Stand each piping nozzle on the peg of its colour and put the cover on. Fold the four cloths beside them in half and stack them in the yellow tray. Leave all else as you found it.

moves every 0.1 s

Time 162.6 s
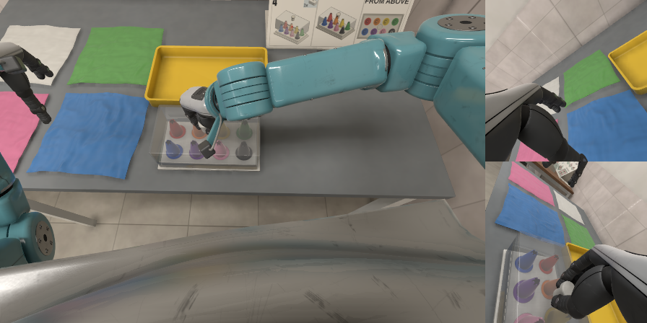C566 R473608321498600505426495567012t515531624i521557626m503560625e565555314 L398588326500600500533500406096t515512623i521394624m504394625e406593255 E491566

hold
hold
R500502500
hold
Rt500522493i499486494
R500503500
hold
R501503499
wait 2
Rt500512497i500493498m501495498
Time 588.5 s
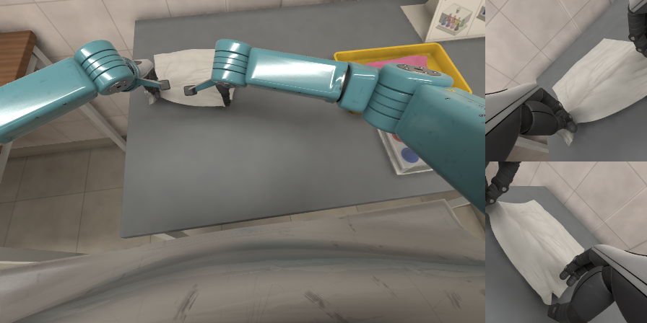C566 R483622356501600500486500599042t514518624i522576626m504575625e557569308 L437620352500600500514500401000t511438619i520454621m504427624e389563275 E491566

R499502500i499500499
hold
hold
hold
R500502500
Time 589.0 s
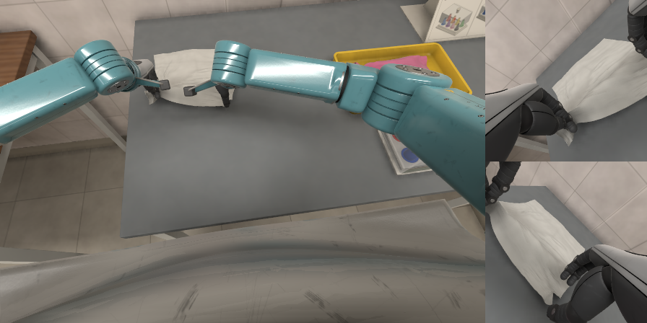C566 R483622356500600500486500599044t515517624i521576625m504576625e556569308 L437620352500600500514500401000t511438619i520454621m504427624e389563275 E491566

R500504500
R500507499
R500509499
R500509500
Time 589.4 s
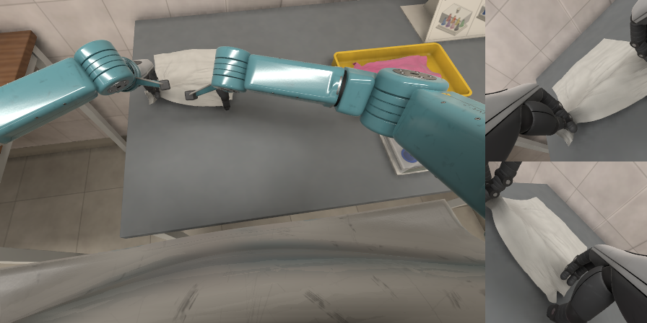C566 R483625355500600500486500599044t515517624i521576625m504576625e556570308 L437620352500600500514500401000t511438619i520454621m504427624e389563275 E491566

R500508500
R500508500
R500507500
R500505500
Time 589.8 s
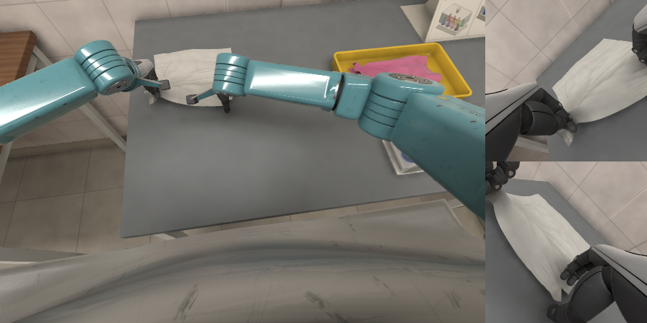C566 R483628355500600500486500599044t515517624i521576625m504576625e555572307 L437620352500600500514500401000t511438619i520454621m504427624e389563275 E491566

R500504500
hold
hold
hold
R499500499501500500500
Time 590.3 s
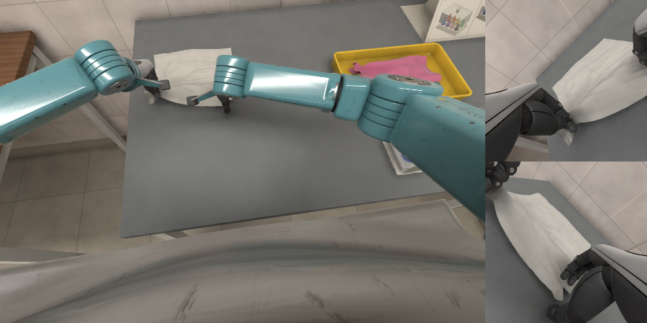C566 R483629355500600500486500599044t515517624i521576625m504576625e555572306 L437620352500600500514500401000t511438619i520454621m504427624e389563275 E491566

R499500499502500500500
R500501499502500500500
R500501500502500501500
hold
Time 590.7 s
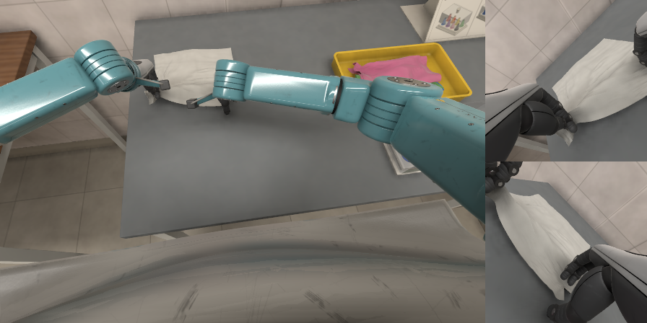C566 R483629355500600503486497599044t514517624i521576625m504576625e556573306 L437620352500600500514500401000t511438619i520454621m504427624e389563275 E491566

hold
Rt501503500i500498500m500497500
Rt501505500i500495500m500495500
hold
Rt500505500i500495500m500495500
